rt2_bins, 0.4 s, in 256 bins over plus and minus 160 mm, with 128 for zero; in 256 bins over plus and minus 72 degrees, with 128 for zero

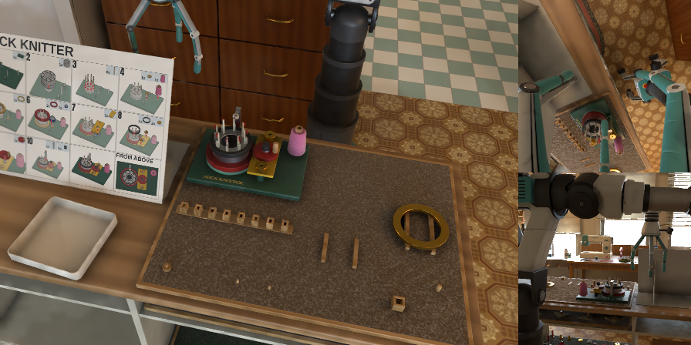R 357 -379 986, 0 0 -100, -60 80 0, 138, tips 0 -75 200, 65 38 200, -65 38 200. Base. Camera 1214 7 1583, -68 -13 -72, -23 97 4

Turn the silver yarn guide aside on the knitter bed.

0 129 134 130 128 128 213 103 128 140 128 118 122 128 138 122 128 128 128 128
